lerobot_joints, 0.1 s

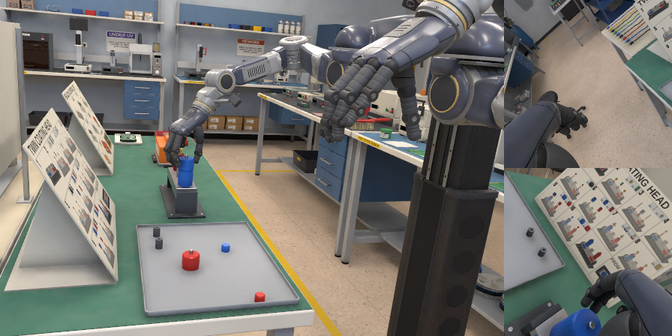R joints 78 96 -106 101 98 -36 -8, 478 -316 1004, -1 0 -100, 89 45 -1, 49, tips 15 15 124, 23 79 126, 6 79 126, -10 40 66, -21 39 59. L joints 94 89 -46 112 94 -96 18, 361 381 1226, 0 0 -100, -100 0 0, 96, tips 15 12 123, 21 -106 124, 4 -106 125, -13 -107 122, -28 -104 102. Torso joints 643. Base. Camera 664 867 1314, -29 -92 -26, -96 28 8
{"right_j1.pos": 77.7, "right_j2.pos": 96.4, "right_j3.pos": -106.4, "right_j4.pos": 100.8, "right_j5.pos": 98.5, "right_j6.pos": -36.4, "right_j7.pos": -8.1, "right_grip.pos": 51, "right_thumb_x.pos": 15.0, "right_thumb_y.pos": 15.1, "right_thumb_z.pos": 124.5, "right_index_x.pos": 23.4, "right_index_y.pos": 78.7, "right_index_z.pos": 125.5, "right_middle_x.pos": 6.1, "right_middle_y.pos": 79.0, "right_middle_z.pos": 125.8, "right_ring_x.pos": -9.8, "right_ring_y.pos": 40.3, "right_ring_z.pos": 65.9, "right_little_x.pos": -21.2, "right_little_y.pos": 38.9, "right_little_z.pos": 59.2, "left_j1.pos": 94.2, "left_j2.pos": 88.7, "left_j3.pos": -45.8, "left_j4.pos": 112.1, "left_j5.pos": 94.2, "left_j6.pos": -96.3, "left_j7.pos": 18.0, "left_grip.pos": 100, "left_thumb_x.pos": 15.1, "left_thumb_y.pos": 12.0, "left_thumb_z.pos": 123.1, "left_index_x.pos": 21.1, "left_index_y.pos": -105.7, "left_index_z.pos": 124.2, "left_middle_x.pos": 4.0, "left_middle_y.pos": -106.2, "left_middle_z.pos": 125.3, "left_ring_x.pos": -12.5, "left_ring_y.pos": -106.9, "left_ring_z.pos": 121.5, "left_little_x.pos": -28.1, "left_little_y.pos": -104.4, "left_little_z.pos": 102.2, "t1.pos": 642.9, "forward.pos": 0.0, "left.pos": 0.0, "turn_left.pos": 0.0}

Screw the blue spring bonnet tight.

{"right_j1.pos": 78.0, "right_j2.pos": 85.6, "right_j3.pos": -96.6, "right_j4.pos": 93.5, "right_j5.pos": 105.4, "right_j6.pos": -51.6, "right_j7.pos": -34.5, "right_grip.pos": 51, "right_thumb_x.pos": 15.1, "right_thumb_y.pos": 15.0, "right_thumb_z.pos": 124.5, "right_index_x.pos": 23.4, "right_index_y.pos": 78.9, "right_index_z.pos": 125.5, "right_middle_x.pos": 6.1, "right_middle_y.pos": 78.2, "right_middle_z.pos": 125.8, "right_ring_x.pos": -9.9, "right_ring_y.pos": 40.4, "right_ring_z.pos": 66.1, "right_little_x.pos": -20.9, "right_little_y.pos": 38.9, "right_little_z.pos": 59.1, "left_j1.pos": 94.2, "left_j2.pos": 88.6, "left_j3.pos": -45.8, "left_j4.pos": 112.1, "left_j5.pos": 94.1, "left_j6.pos": -96.3, "left_j7.pos": 18.0, "left_grip.pos": 100, "left_thumb_x.pos": 15.1, "left_thumb_y.pos": 12.0, "left_thumb_z.pos": 123.1, "left_index_x.pos": 21.1, "left_index_y.pos": -105.7, "left_index_z.pos": 124.2, "left_middle_x.pos": 4.0, "left_middle_y.pos": -106.2, "left_middle_z.pos": 125.3, "left_ring_x.pos": -12.5, "left_ring_y.pos": -106.9, "left_ring_z.pos": 121.5, "left_little_x.pos": -28.1, "left_little_y.pos": -104.4, "left_little_z.pos": 102.2, "t1.pos": 643.3, "forward.pos": 0.0, "left.pos": 0.0, "turn_left.pos": 0.0}
